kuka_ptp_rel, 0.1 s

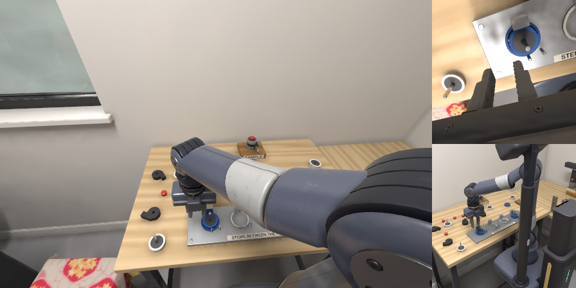R joints -34 6 104 0 70 35, 317 177 99, 0 0 -100, -1 -100 0, 28. Torso joints 366. Base. Camera 26 146 584, 78 -7 -62, -9 -100 0

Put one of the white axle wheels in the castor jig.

PTP_REL {A1 -3.27, A2 1.42, A3 -1.38, A4 0.00, A5 -0.06, A6 3.27}
